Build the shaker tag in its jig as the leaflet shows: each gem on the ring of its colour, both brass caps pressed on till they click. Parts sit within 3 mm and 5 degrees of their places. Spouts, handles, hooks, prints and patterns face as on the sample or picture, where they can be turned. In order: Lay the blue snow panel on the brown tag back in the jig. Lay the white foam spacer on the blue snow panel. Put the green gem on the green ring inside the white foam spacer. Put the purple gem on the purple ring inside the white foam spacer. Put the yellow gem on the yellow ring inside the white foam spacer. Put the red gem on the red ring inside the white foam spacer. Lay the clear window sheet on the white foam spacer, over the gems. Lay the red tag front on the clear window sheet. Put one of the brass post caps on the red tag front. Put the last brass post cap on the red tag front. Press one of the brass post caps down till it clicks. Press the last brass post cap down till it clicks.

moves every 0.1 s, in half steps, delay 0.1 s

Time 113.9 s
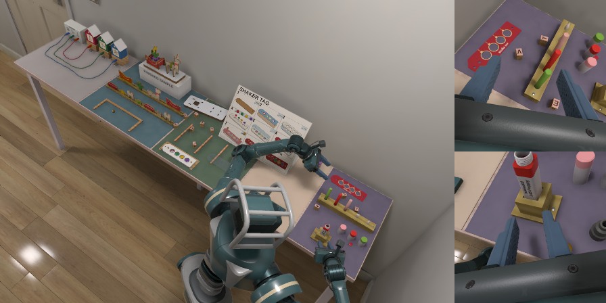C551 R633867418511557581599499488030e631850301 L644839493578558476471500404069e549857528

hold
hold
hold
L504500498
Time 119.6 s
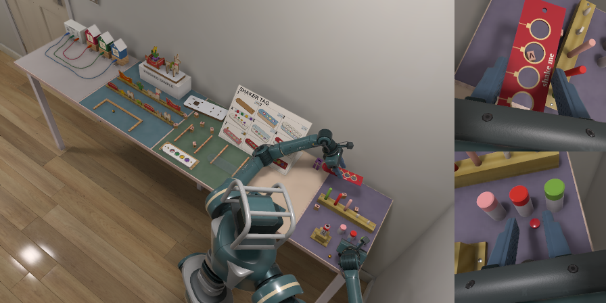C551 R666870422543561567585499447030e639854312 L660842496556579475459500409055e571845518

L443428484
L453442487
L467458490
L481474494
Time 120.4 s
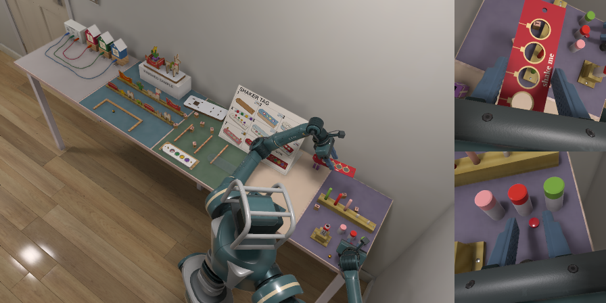C551 R666870422543560567585499447030e639854312 L645822492555579475459500409055e567835520

R504508504500494500497
R505514509500484500500
R507518511502480500500e497496494
R507518511502478500500
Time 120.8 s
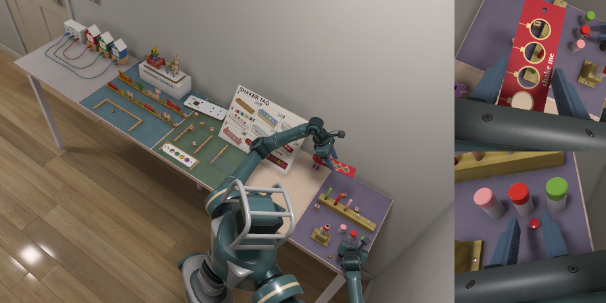C551 R667872423538560570589499453027e639854312 L645823492555579475459499409055e567835520

R507516511500478500500
R507516511500478500500
R505514509500484500497
R504510504500490500500
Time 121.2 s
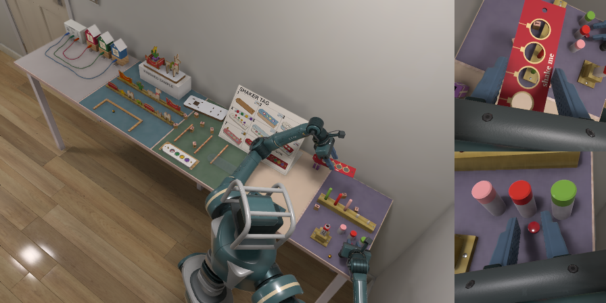C551 R669876425526560576595499468027e639854312 L645823492555579475459499409055e567836520

R502504502500494500500
hold
hold
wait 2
R500510504
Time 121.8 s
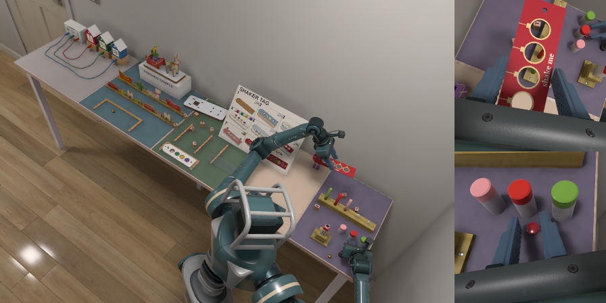C551 R669877426523560576596499472024e639855312 L645823492555579475459499409055e567836520

R501518506
R501520506
R502516504
hold
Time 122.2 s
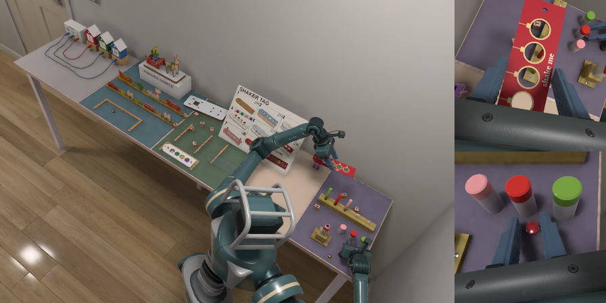C551 R669880427523560576596499472024e639856313 L645823492555579475459499409055e567836520

hold
R500500500500500500497
R500500500500500500496
R500500500500500500497
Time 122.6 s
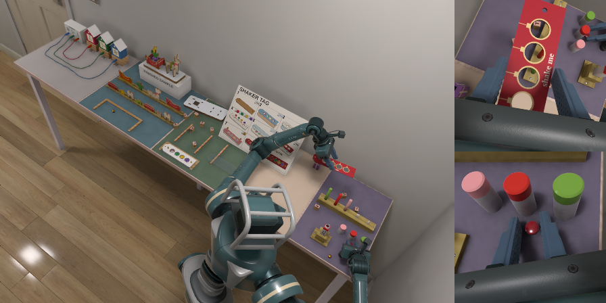C551 R669881427523560576596499472021e639857313 L645823492555579475459499409055e567836520

hold
R500500500500500500497
hold
R500500500500500500497
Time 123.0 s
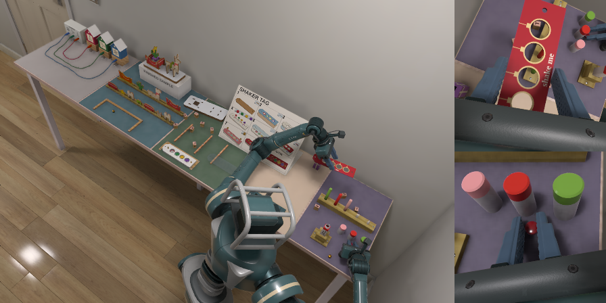C551 R669881427523560576596499472016e639857313 L645823492555579475459499409055e567836520

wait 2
R500478500
R500452500
R497432506500498500500
R497422512500496500500
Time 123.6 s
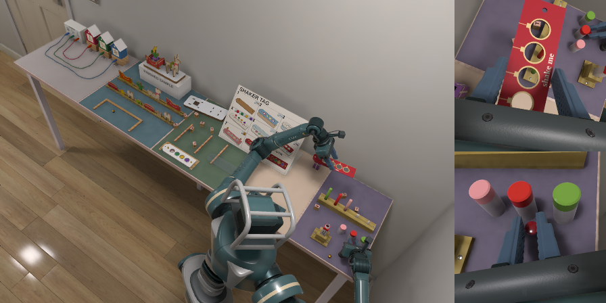C551 R669876427523560577596499472016e640855313 L645823492555579475459499409055e567836520

R494412519500492500500
R489408529500488500500
R483430542500484500500
R481458550500482500500e521478548
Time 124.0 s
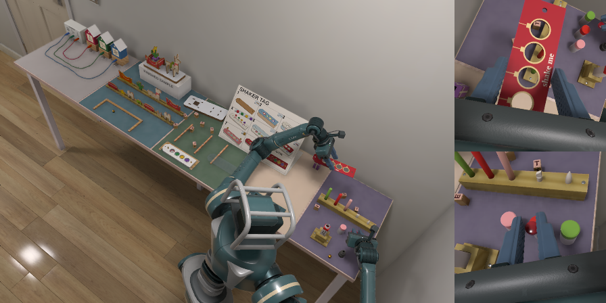C551 R668857431519560578597499477016e644849320 L645823492555579475459500409055e567836520

R485482543500484500500
R491494529500490500500
R495498514500494500500
R498500504
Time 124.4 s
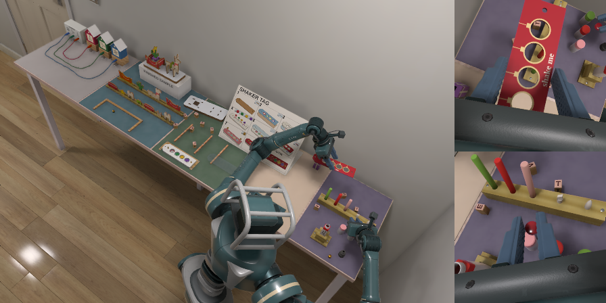C551 R665852440510561579599499488016e647846329 L645823492555579475459500409055e568836520

hold
hold
B499501501
B498503502
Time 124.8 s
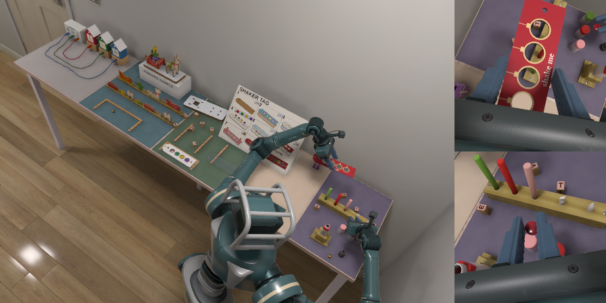C551 R665852441509560579599499489016e647846329 L645823492555579475459499409055e568836520

B495506504
B492509506
B489512509
B487515511
